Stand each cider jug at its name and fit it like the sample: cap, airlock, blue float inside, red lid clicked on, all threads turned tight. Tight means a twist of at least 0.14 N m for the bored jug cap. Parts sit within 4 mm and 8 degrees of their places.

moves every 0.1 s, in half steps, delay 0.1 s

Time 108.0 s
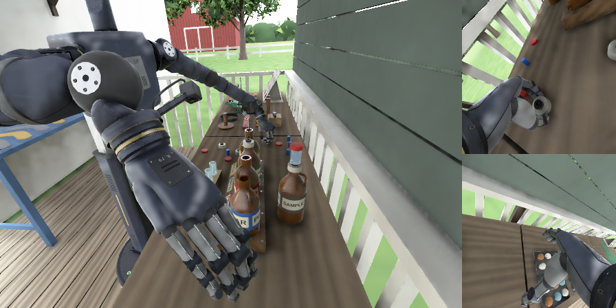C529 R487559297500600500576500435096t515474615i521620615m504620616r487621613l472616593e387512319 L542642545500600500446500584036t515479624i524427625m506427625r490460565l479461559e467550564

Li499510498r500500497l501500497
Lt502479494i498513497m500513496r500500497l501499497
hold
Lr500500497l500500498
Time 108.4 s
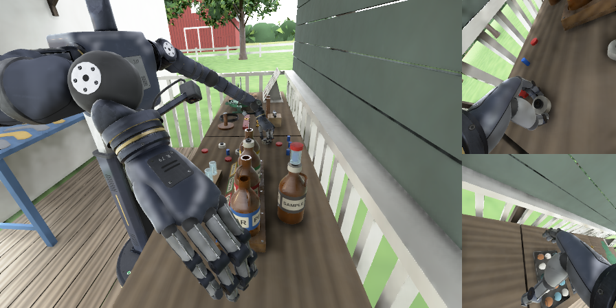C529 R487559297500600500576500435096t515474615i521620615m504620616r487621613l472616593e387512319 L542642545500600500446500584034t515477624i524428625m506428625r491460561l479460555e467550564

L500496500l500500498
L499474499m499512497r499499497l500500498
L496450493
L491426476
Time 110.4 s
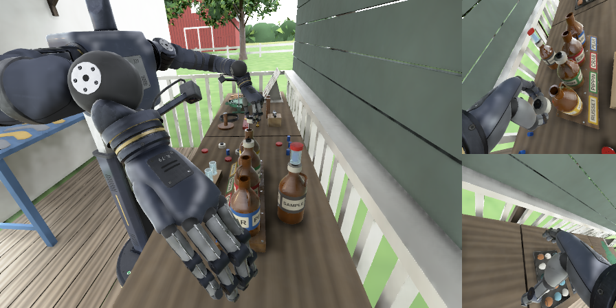C529 R487559297500600500576500435096t515474615i521620615m504620616r487621613l472616593e387512319 L516579473500600500445500584034t515478624i523428625m506428625r490458556l478458551e471531569

L481474450
L490488474
Lt500478494r499499500
hold
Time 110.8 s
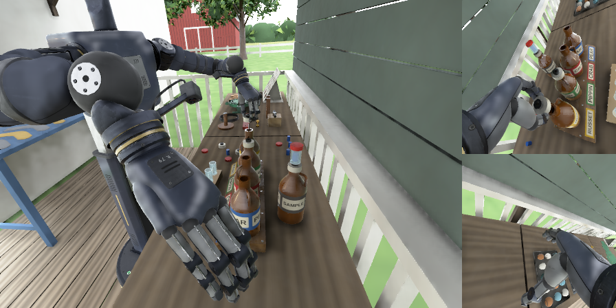C529 R487559297500600500576500435096t515474615i521620615m504620616r487621613l472616593e387512319 L513574463500600500445500584034t515478624i523428625m506428625r490458556l478458551e478537561

hold
L500502500
hold
L500502500t503474492i499514496m500514495
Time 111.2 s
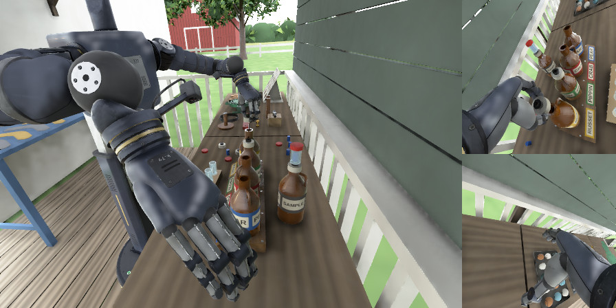C529 R487559297500600500576500435096t515474615i521620615m504620616r487621613l472616593e387512319 L513575463500600500445500584034t513478624i523428625m506428626r489457556l478458551e478537561

L500510500t504464487i498519495m500519493
L499520501t504463486
L500528500t505462485i498520494m500520492
L501534501
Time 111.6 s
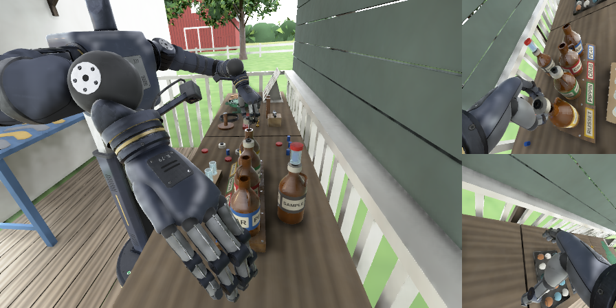C529 R487559297500600500576500435096t515474615i521620615m504620616r487621613l472616593e387512319 L513578463500600500445500584033t513477624i524429625m506428625r489457556l478458551e478538561

L501532501
L500524500500496500500
L500516500500478500500
L500510500500456500500
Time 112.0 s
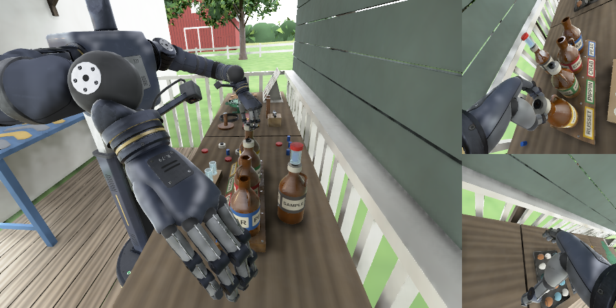C529 R487559297500600500576500435096t515474615i521620615m504620616r487621613l472616593e387512319 L513584463500600500442500582033t513477624i525429625m507428625r489457556l478458551e477540561

L497508500501432499500
L499506499501416499500
L500506500500412500500
L500504500500416500500t507462485i496520494e523550430
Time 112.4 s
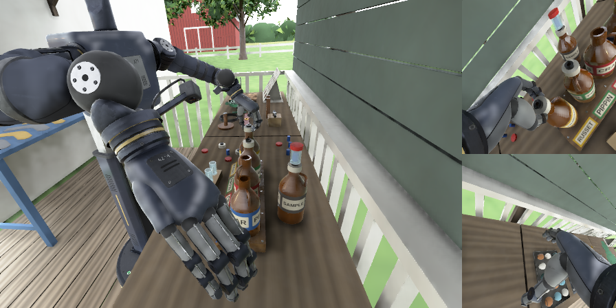C529 R487559297500600500576500435096t515474615i521620615m504620616r487621613l472616593e387512319 L513586463500600500409500541033t513477624i525429625m507428625r489457556l478458551e478547555

L500504500501436499500
L500504500501464499500
L500504500501506501500
L499504501501546501500
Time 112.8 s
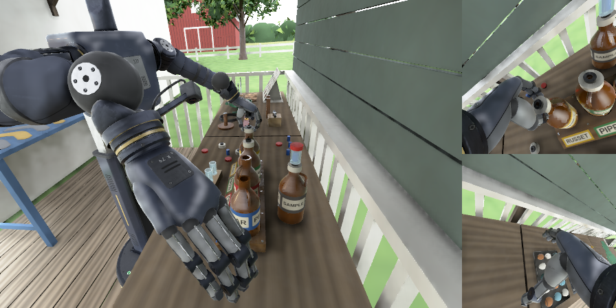C529 R487559297500600500576500435096t515474615i521620615m504620616r487621613l472616593e387512319 L513587463501600500400501504033t515477624i523429625m506429625r489457556l478458551e481556544

L499502501500576500500
L499502501500594500500
L497502500500598500500
L497500500500596500500e493440542
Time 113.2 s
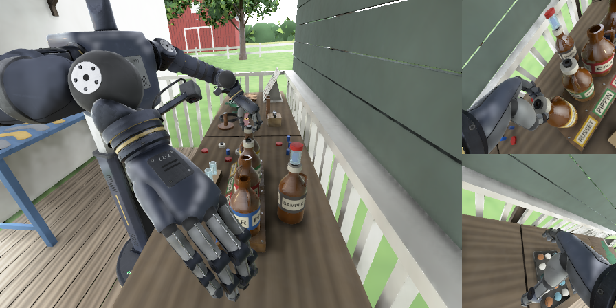C529 R487559297500600500576500435096t515474615i521620615m504620616r487621613l472616593e387512319 L513587463500600501419500559033t516477624i523428625m506429625r489457556l478458551e478547555

L499500501499592501500
L499502501499586501500
L499500501499582501500
L499500501500584500500
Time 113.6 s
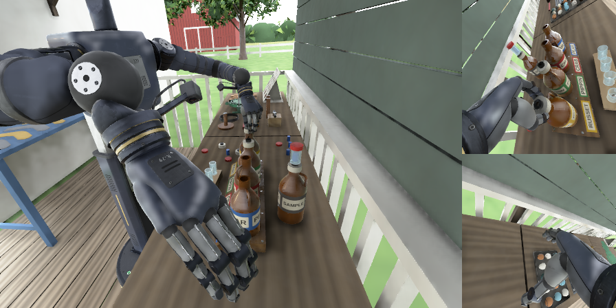C529 R487559297500600500576500435096t515474615i521620615m504620616r487621613l472616593e387512319 L513587464500600501474499597033t516477624i523429625m506429625r489457556l478458551e478538561

L499502501500588500500
L497502500500596500500t503462485
L497502500500600500500
L500502500500602500500
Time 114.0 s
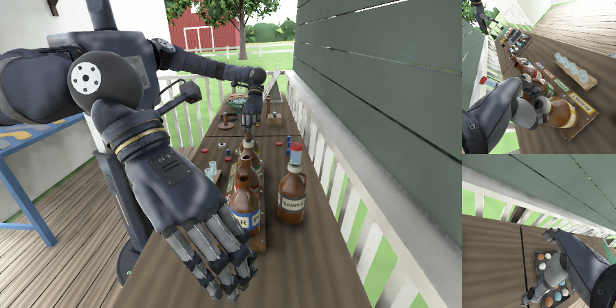C529 R487559297500600500576500435096t515474615i521620615m504620616r487621613l472616593e387512319 L513587464500600500542500591033t515477624i523429625m506429625r489457556l478458551e484540553

L500502500500602500500e547500418
L499502501500600500500
L499502501501600499500e540488420
L497502500501602499500e540464425
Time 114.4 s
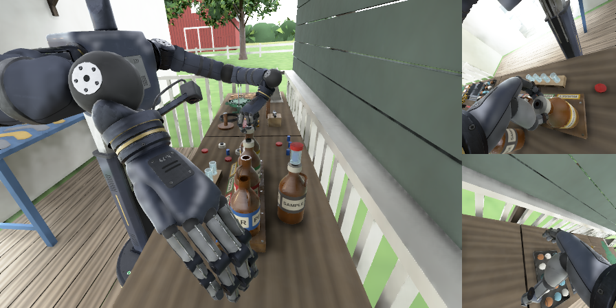C529 R487559297500600500576500435096t515474615i521620615m504620616r487621613l472616593e387512319 L513588463500600499593500536033t515477624i523429625m506429625r489457556l478458551e493541536

L497502500503598500500e538442432
L499502501503582500500e530434447
L499500501500562500500e521446461
L499500501500534500500
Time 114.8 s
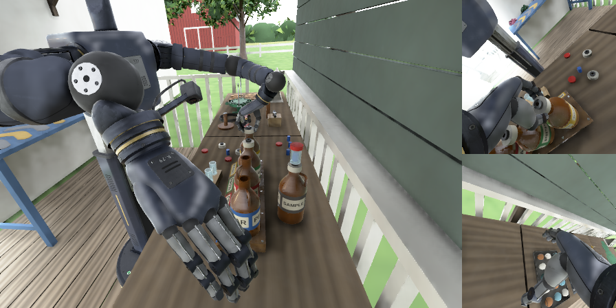C529 R487559297500600500576500435096t515474615i521620615m504620616r487621613l472616593e387512319 L513588463500600500595500470033t515478624i523429625m506429625r489457556l478458551e501530521

hold
hold
hold
Lt502472491i499515496m500514495
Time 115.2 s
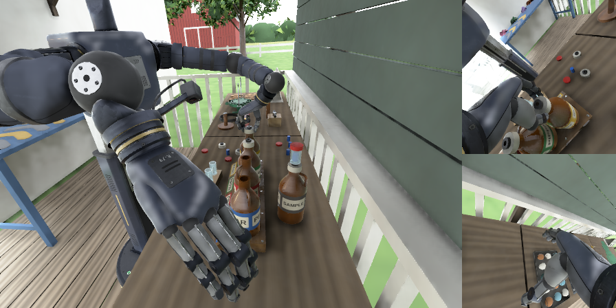C529 R487559297500600500576500435096t515474615i521620615m504620616r487621613l472616593e387512319 L513588463500600500592500461033t515478624i523429625m506429625r489457556l478458551e502527519

Lt500492498i500504499m500504499
Lt500501500i500499500m500499500
Lt500502500i499497500m500498500
Lt500502500i499496500m500496500
Lt500502500i500495500m500495500
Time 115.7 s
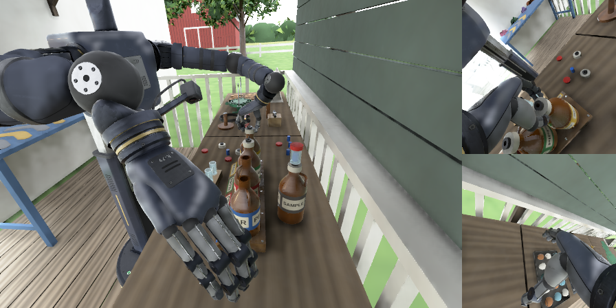C529 R487559297500600500576500435096t515474615i521620615m504620616r487621613l472616593e387512319 L513587463500600500592500461040t515483624i523427625m506428625r489457556l478458551e502527519

L499502501t500504500i500495500m500495500r500502504l500501501
Li501497500r500501504l501502505
Lt501501500r501502507
hold
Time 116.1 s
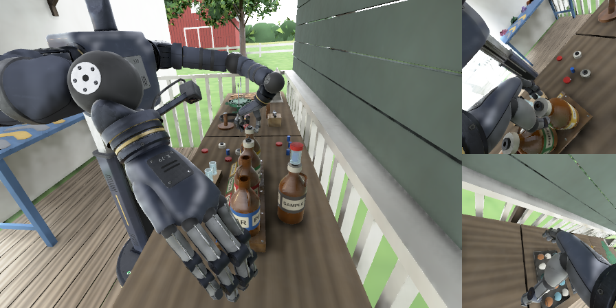C529 R487559297500600500576500435096t515474615i521620615m504620616r487621613l472616593e387512319 L513588463500600500592500461049t515486624i523422625m506422625r490459560l478460554e502527519

L500500500500494500500i500499500m500499500r500501505l501501503e501492501
L500498500500470500500r500500502e499480517
L500498503500442500500m500499500r500500502l500500502
L500500503500416500500l500500502
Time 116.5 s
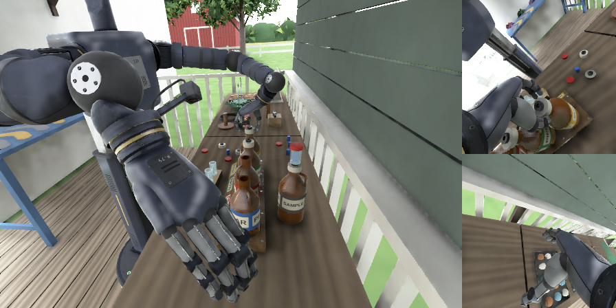C529 R487559297500600500576500435096t515474615i521620615m504620616r487621613l472616593e387512319 L513587463500600500597500477049t515486624i524421625m506421625r490460565l479461557e502525520

L498500504500400500500
L500498503499394499500
L499498501499392499500e462496592
L497498500499392499500
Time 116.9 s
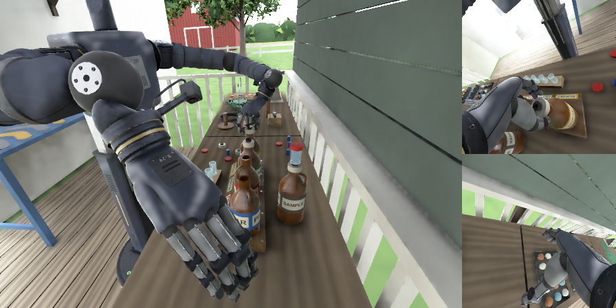C529 R487559297500600500576500435096t515474615i521620615m504620616r487621613l472616593e387512319 L513588464500600501587499550049t515486624i524421625m506421625r490460566l479461559e497527536

L499498499499394499500
L499498499497402500500
L497500500497410500500e462480556
L499500501499418499500
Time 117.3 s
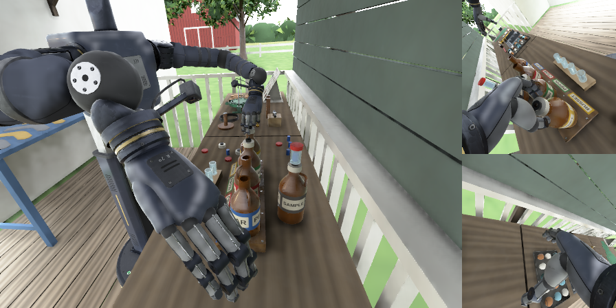C529 R487559297500600500576500435096t515474615i521620615m504620616r487621613l472616593e387512319 L513588464500600501527499596049t515486624i524421625m506421625r490460566l479461559e488525553

L499498499500426500500
L497500497500430500500
L499500499500428500500e485512514
L500500500499426501500e486534508
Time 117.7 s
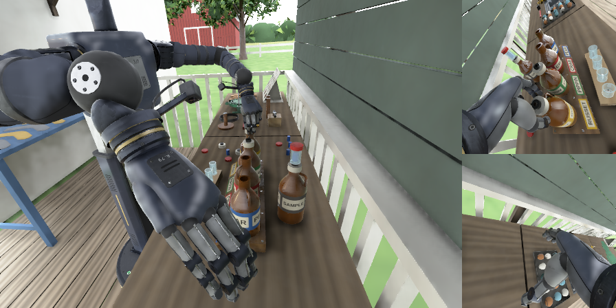C529 R487559297500600500576500435096t515474615i521620615m504620616r487621613l472616593e387512319 L512588463500600501471499596049t515486624i524421625m506421625r490460566l479461559e483522560

L500500500500426500500e492546500
L501500499501416499500e501562483
L503500497500402497500t500499500i500501500
L503500500499404499500m500502500
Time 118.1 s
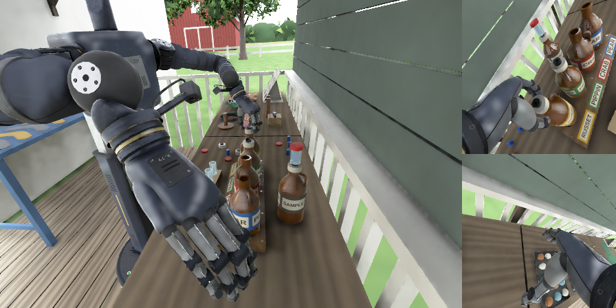C529 R487559297500600500576500435096t515474615i521620615m504620616r487621613l472616593e387512319 L512588463499600501421499561050t515486624i524421625m506420625r490460566l479461559e481532559

L503498500499420499500
L500498500501448499500
L500500500503478500500
hold
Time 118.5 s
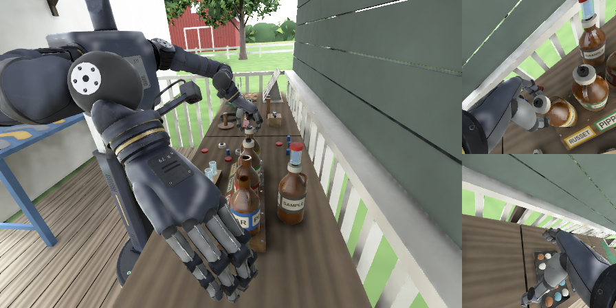C529 R487559297500600500576500435096t515474615i521620615m504620616r487621613l472616593e387512319 L513587463501600500401501515048t516485624i524422625m506421625r490460566l479461559e486541549

hold
hold
L503500500
L506500497t499496500i500504500m500505500
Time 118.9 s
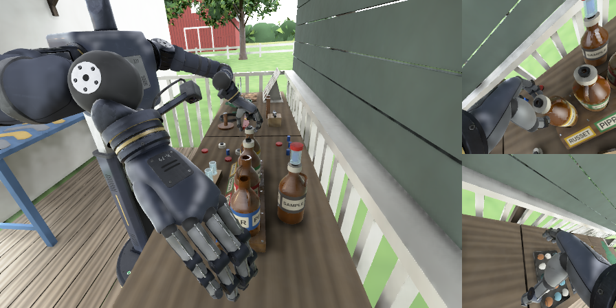C529 R487559297500600500576500435096t515474615i521620615m504620616r487621613l472616593e387512319 L513587463500600500401500515048t516485624i524422625m506421625r490460566l479461559e486541548

L504500499t499488500i500512500m500512500
hold
Lt501492499i499502500m500503499r500500499
Lt502479494i498508498m500508496r500500497l500499498
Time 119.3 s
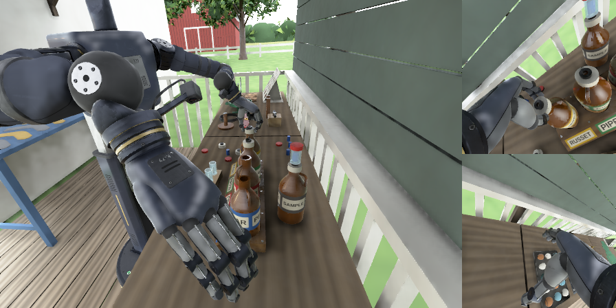C529 R487559297500600500576500435096t515474615i521620615m504620616r487621613l472616593e387512319 L514587463500600500401500515036t515480625i524428626m506428627r490460566l479461559e487541548

Lt504465487i498515495m499515493l501500497
L500500500500506500500t504465487i498518495m499518493r500500497l501500497
L500500500500528500500t504463486i498522494m499522492r500500497l501500498
L500500500500554500500m500521492r500500497l500500498
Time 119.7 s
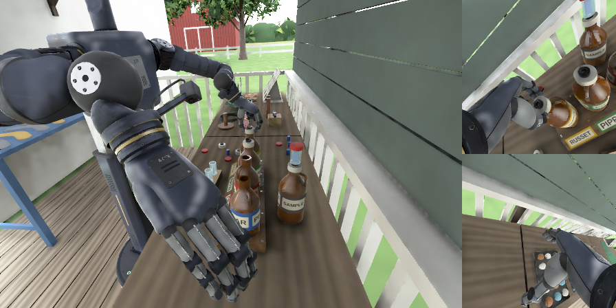C529 R487559297500600500576500435096t515474615i521620615m504620616r487621613l472616593e387512319 L514587463500600501402500519034t515477624i523427625m506427625r490460563l479461556e486541548

L499500501499580501500r500500497l500500498
L499500501499594501500t503462485i498520494r500500497l500500498e474452551
L499502501500590500500
L499500501500582500500r500499498l500499498
